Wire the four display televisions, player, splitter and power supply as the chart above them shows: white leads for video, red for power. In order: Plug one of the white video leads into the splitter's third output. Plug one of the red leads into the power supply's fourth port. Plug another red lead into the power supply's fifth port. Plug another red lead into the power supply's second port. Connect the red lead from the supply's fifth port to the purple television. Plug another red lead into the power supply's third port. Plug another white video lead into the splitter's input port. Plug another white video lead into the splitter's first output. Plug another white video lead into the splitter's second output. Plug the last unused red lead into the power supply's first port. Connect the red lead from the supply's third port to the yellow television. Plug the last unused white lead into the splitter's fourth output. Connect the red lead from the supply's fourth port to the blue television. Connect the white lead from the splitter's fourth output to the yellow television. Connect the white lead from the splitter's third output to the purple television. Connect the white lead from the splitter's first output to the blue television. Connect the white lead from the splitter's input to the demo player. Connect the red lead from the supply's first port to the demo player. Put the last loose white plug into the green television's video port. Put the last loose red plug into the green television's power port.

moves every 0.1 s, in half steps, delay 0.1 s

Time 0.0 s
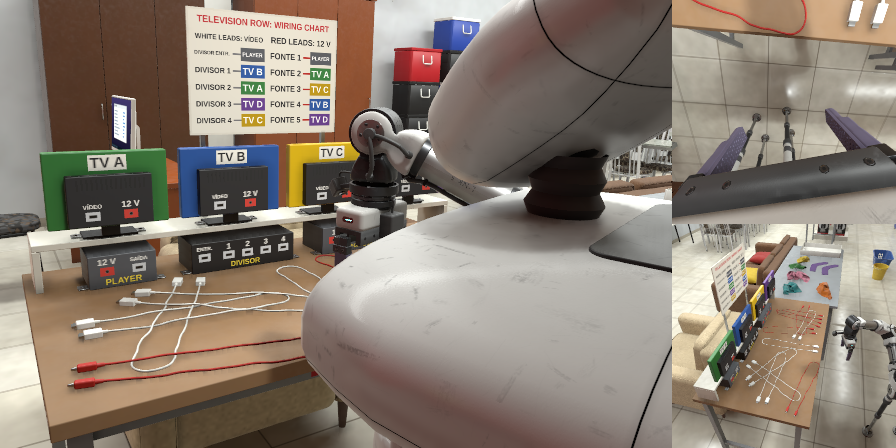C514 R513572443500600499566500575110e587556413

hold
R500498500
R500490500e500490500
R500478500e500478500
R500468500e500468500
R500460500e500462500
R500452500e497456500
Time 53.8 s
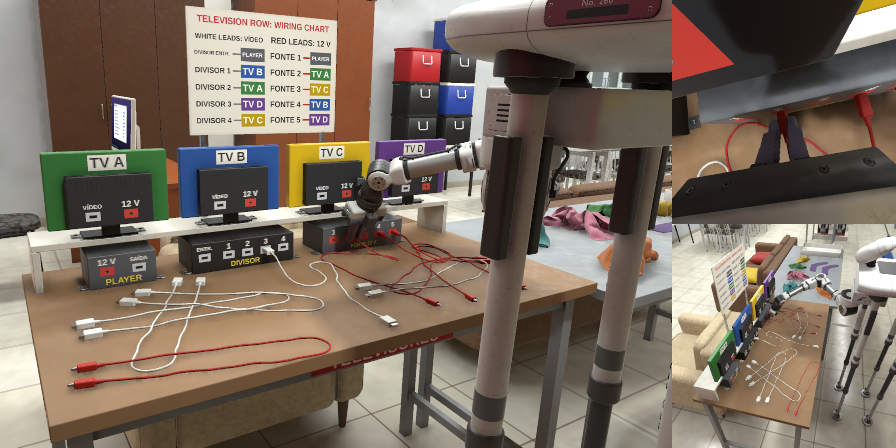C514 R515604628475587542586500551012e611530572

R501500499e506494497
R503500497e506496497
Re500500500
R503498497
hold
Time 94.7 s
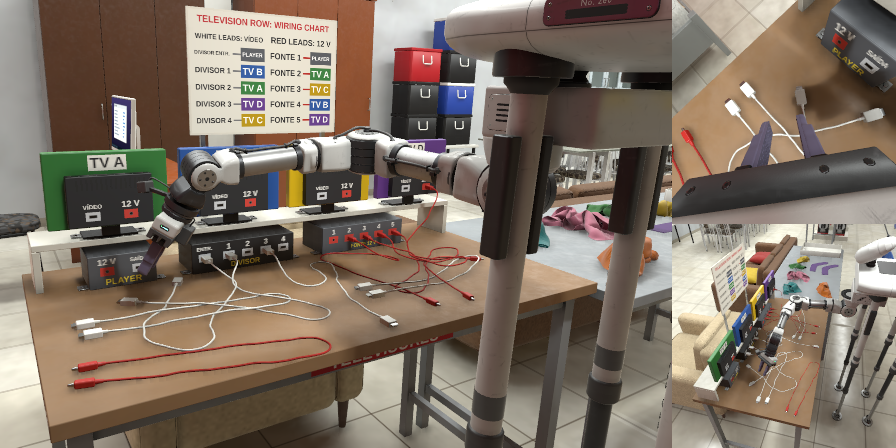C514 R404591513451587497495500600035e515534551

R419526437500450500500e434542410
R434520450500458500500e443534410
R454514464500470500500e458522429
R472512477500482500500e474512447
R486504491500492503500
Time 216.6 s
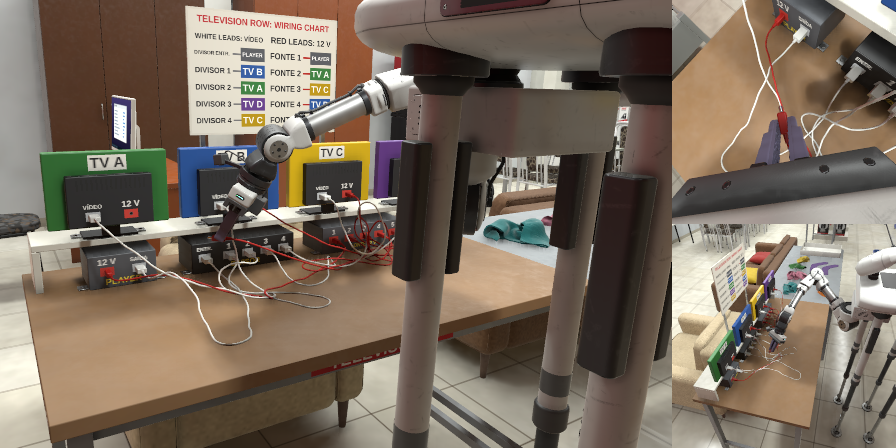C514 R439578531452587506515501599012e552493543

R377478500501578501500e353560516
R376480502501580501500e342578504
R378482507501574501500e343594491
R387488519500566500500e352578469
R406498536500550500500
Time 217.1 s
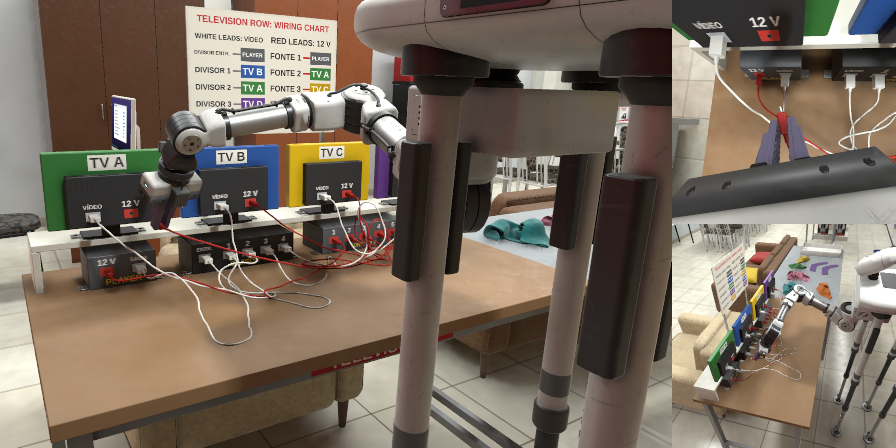C514 R407572532467587536574500568012e514510545

R427502549503530500500
R453504546503514500500
R473506535501506501500
R487504521
hold
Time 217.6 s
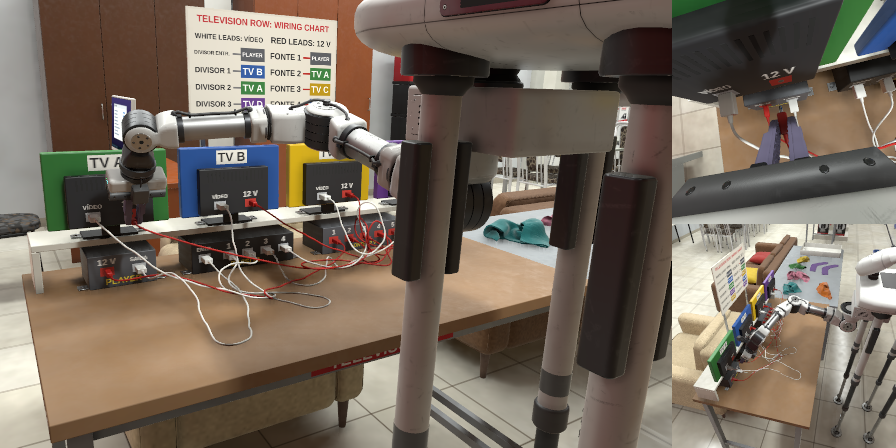C514 R392573542475587542586500551012e495518537

hold
R501496510501500499500
R503494517
R501494521
R498494518
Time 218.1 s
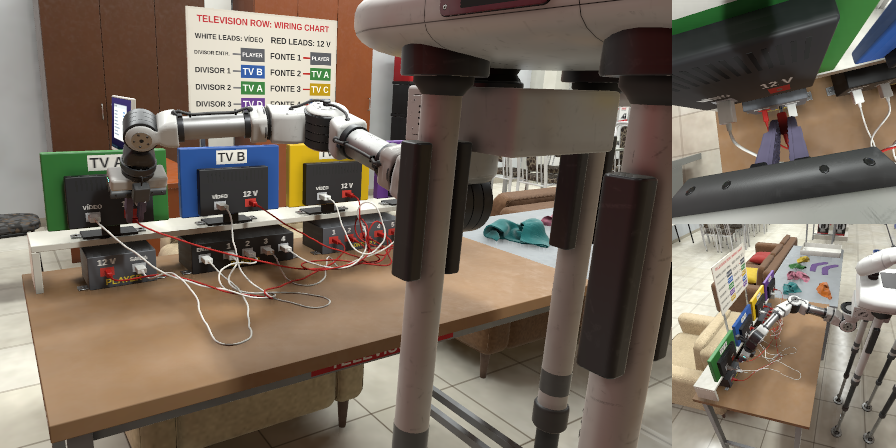C514 R392572545475587543586500551012e495519537

R496498516
R493500513
R491500511e494496494
R493500510
R494500511
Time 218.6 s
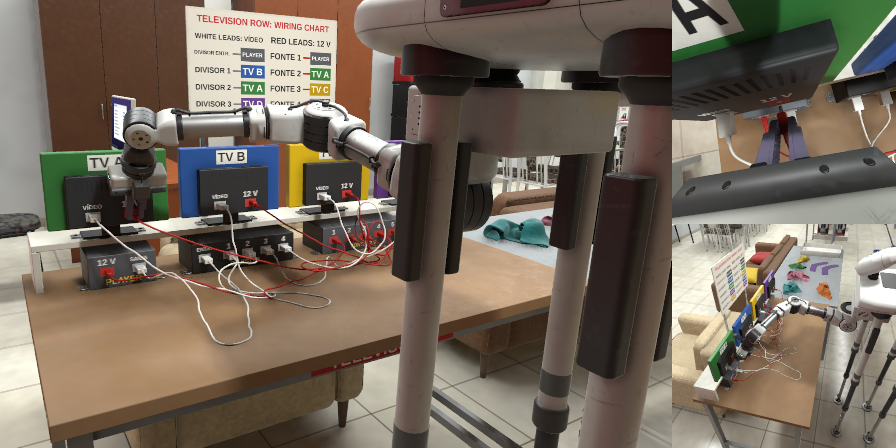C514 R390571549475587543586500551012e494519537

R494500511
R493500513
R491500517
R490500521
R487502524
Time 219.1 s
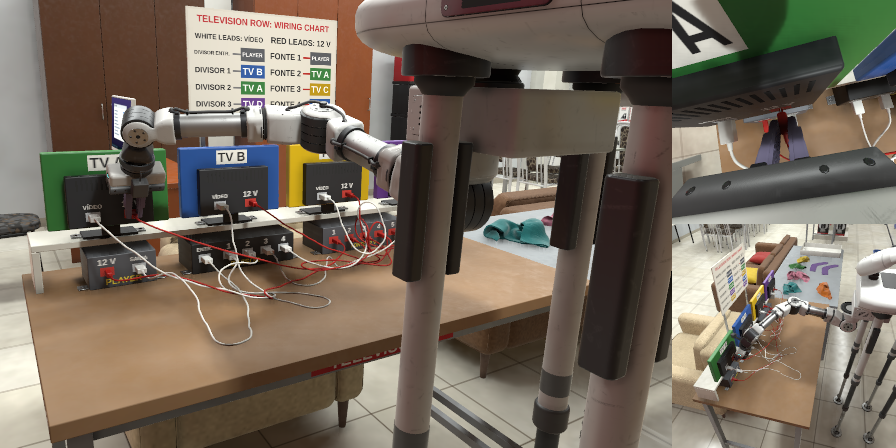C514 R389571551476588541586499552012e493520536

R488502523504500501500
hold
R497502508
R500502503
R501500501
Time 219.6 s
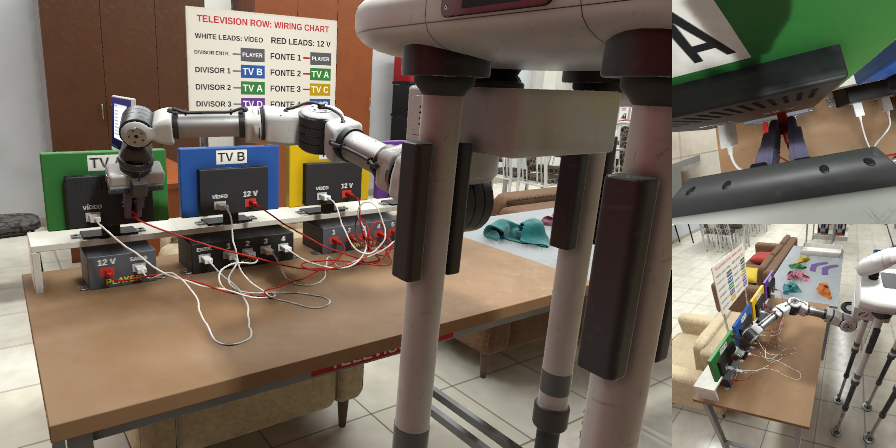C514 R388571552476587542586499552012e492520536

hold
hold
R501500501500500500515
hold
hold
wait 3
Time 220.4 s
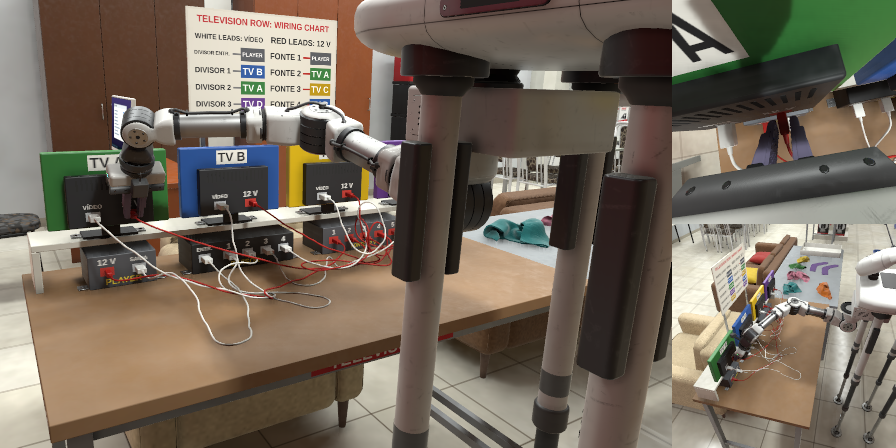C514 R389571552475587542586499552025e493520536

R503492492
R512478477500500503500
R524466456500500503540e523468506
R537460435499500501540e527458504
R550462414500500500540e530458505
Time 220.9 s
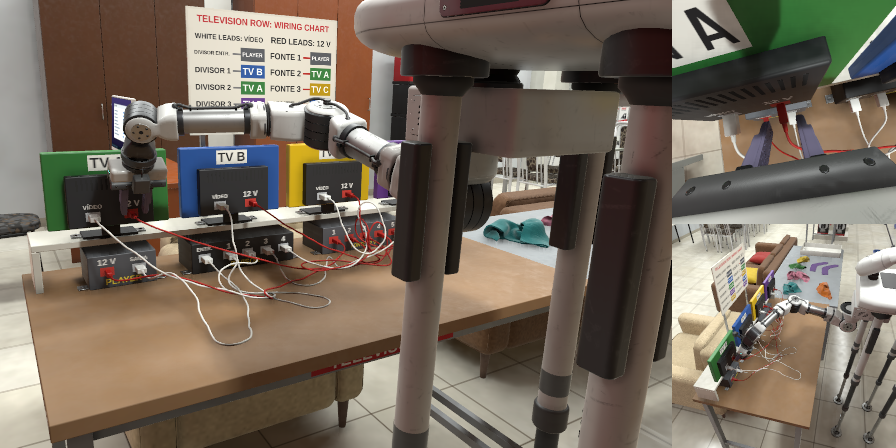C514 R391567547474587542586500552041e496517537

R560470399500500500540e524484510
R563474390500500500540e518496510
R566476390e513484502
R560478399e509474494
R552482413e503476492
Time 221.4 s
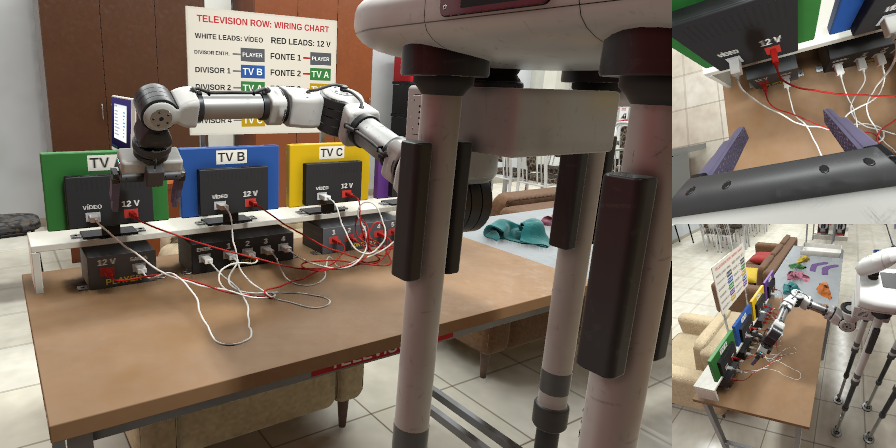C514 R407559521473586543585500552110e502510539

R540486432e499482490
R527490454e497488491
R513494473e499494496
R506498489
hold
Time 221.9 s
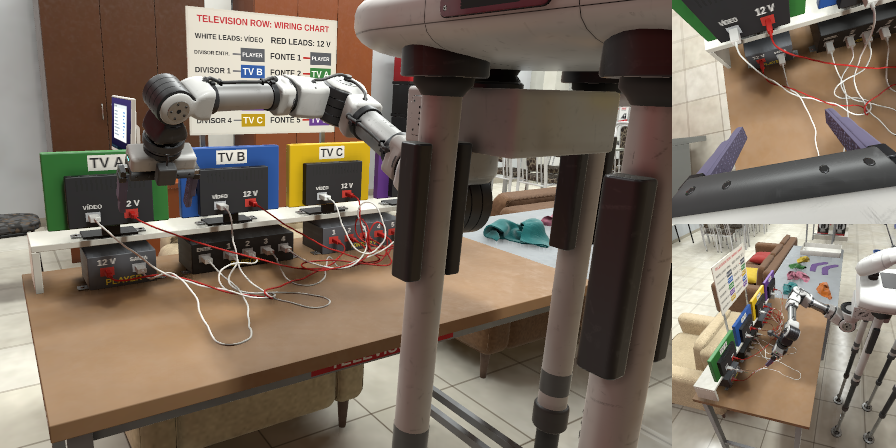C514 R417556505474586543586500552110e502506537

hold
hold
hold
hold
hold
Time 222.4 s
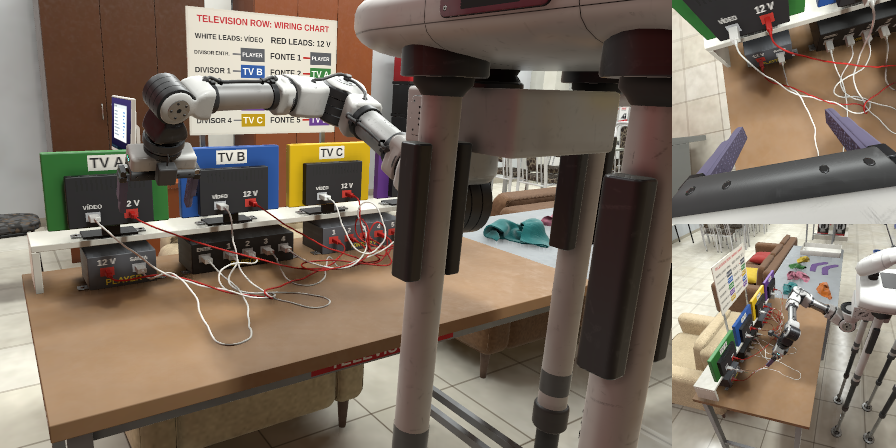C514 R417556505474586543586500552110e502506537

hold
hold
hold
hold
hold
